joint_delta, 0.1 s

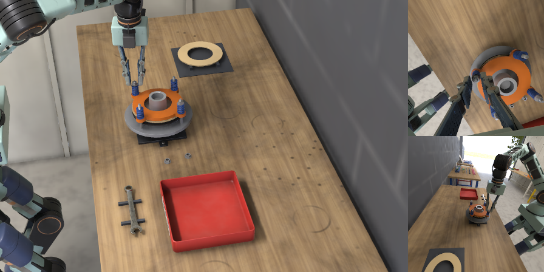R joints 51 45 84 107 -46 74 -33, 470 57 145, 0 1 -100, 98 -19 0, 22. Torso joints 330. Base. Camera 363 -1563 1231, 14 76 -63, 98 -19 -1

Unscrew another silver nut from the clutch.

R485439443499560459743500 T499 B500500500
